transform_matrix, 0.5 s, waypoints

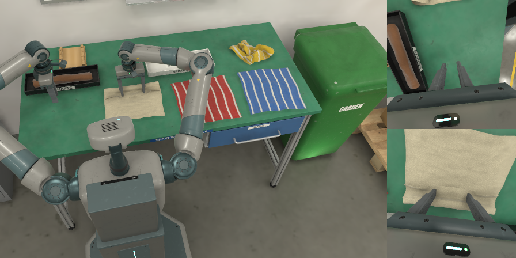R 591 -104 874, 0 -1 -100, -1 100 -1, 94. L 526 243 980, 0 0 -100, -100 0 0, 32. Base. Camera -653 -50 2195, 58 -18 -80, -23 -97 5
right matrix: -1.000 -0.007 0.001 0.591 -0.007 1.000 -0.005 -0.104 -0.001 -0.005 -1.000 0.874; gripper: 0.094
left matrix: 0.002 -1.000 0.003 0.526 -1.000 -0.002 -0.003 0.243 0.004 -0.003 -1.000 0.980; gripper: 0.032
base: 0.000 0.000 0.000

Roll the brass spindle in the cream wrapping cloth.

right matrix: -1.000 -0.007 0.003 0.605 -0.007 1.000 -0.001 -0.105 -0.003 -0.001 -1.000 0.871
left matrix: 0.001 -1.000 0.004 0.527 -1.000 -0.001 -0.001 0.243 0.001 -0.004 -1.000 0.980
